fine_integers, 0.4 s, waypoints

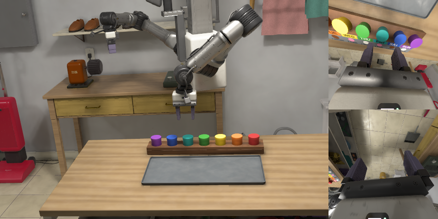R 453 -251 331, 0 0 -100, 0 -100 0, 94. L 215 526 166, 0 0 -100, 96 -29 0, 48. Base. Camera 546 2113 763, -14 -93 -33, -98 18 -8
45276,-25114,33077,-31415,-4,4,9400,21539,52618,16579,-25236,-18709,-21,4755,0,0,0

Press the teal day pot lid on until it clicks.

45294,-25088,33040,-31414,-3,5,9400,22638,54517,19046,-25136,-18817,50,9400,13,-4,-4
